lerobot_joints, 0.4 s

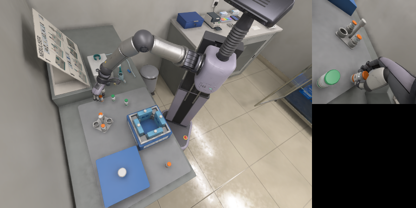R joints 136 45 -54 88 -94 40 60, 331 -584 42, 0 0 -100, 96 -27 0, 18, tips 12 21 105, 21 51 106, 5 53 106, -8 34 55. Torso joints 825. Base. Camera 738 -199 806, -55 -5 -83, -31 94 15
{"j1.pos": 136.5, "j2.pos": 45.1, "j3.pos": -54.2, "j4.pos": 87.7, "j5.pos": -93.6, "j6.pos": 40.2, "j7.pos": 60.4, "grip.pos": 23, "thumb_x.pos": 12.4, "thumb_y.pos": 21.2, "thumb_z.pos": 104.9, "index_x.pos": 20.6, "index_y.pos": 51.3, "index_z.pos": 105.9, "middle_x.pos": 5.3, "middle_y.pos": 52.7, "middle_z.pos": 105.5, "ring_x.pos": -8.2, "ring_y.pos": 33.7, "ring_z.pos": 55.1, "t1.pos": 824.9, "forward.pos": 0.0, "left.pos": 0.0, "turn_left.pos": 0.0}

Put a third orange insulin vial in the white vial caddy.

{"j1.pos": 137.8, "j2.pos": 42.3, "j3.pos": -56.5, "j4.pos": 88.9, "j5.pos": -94.9, "j6.pos": 41.9, "j7.pos": 62.7, "grip.pos": 2, "thumb_x.pos": 13.4, "thumb_y.pos": 34.1, "thumb_z.pos": 101.7, "index_x.pos": 18.9, "index_y.pos": 44.0, "index_z.pos": 103.4, "middle_x.pos": 5.3, "middle_y.pos": 48.3, "middle_z.pos": 103.6, "ring_x.pos": -8.2, "ring_y.pos": 33.7, "ring_z.pos": 52.1, "t1.pos": 824.9, "forward.pos": -0.1, "left.pos": 0.0, "turn_left.pos": 0.0}
